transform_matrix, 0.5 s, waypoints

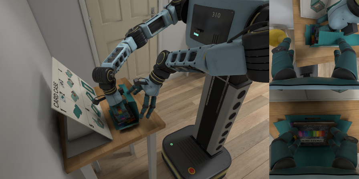R 527 -61 37, -16 0 -99, -3 -100 0, 80, tips 18 -48 131, 19 48 131, -19 48 132, -19 -47 131. L 460 22 125, 50 -22 -84, -3 -97 23, 112, tips 19 66 131, 19 -66 131, -19 -66 131, -19 66 131. Base. Camera 647 483 572, -29 -75 -60, -91 41 -8
right matrix: 0.986 -0.031 -0.163 0.527 -0.031 -1.000 0.003 -0.061 -0.163 0.002 -0.987 0.037; gripper: 0.080; thumb: 0.018 -0.048 0.131; index: 0.019 0.048 0.131; middle: -0.019 0.048 0.132; ring: -0.019 -0.047 0.131
left matrix: 0.868 -0.031 0.495 0.460 0.090 -0.972 -0.219 0.022 0.488 0.234 -0.841 0.125; gripper: 0.112; thumb: 0.019 0.066 0.131; index: 0.019 -0.066 0.131; middle: -0.019 -0.066 0.131; ring: -0.019 0.066 0.131
base: 0.000 0.000 0.000

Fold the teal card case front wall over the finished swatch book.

right matrix: 0.984 -0.031 -0.173 0.526 -0.030 -1.000 0.004 -0.062 -0.173 0.001 -0.985 0.032; gripper: 0.078; thumb: 0.019 -0.048 0.132; index: 0.019 0.046 0.132; middle: -0.019 0.048 0.131
left matrix: 0.869 -0.029 0.494 0.461 0.090 -0.972 -0.216 0.023 0.486 0.232 -0.842 0.123; thumb: 0.018 0.065 0.132
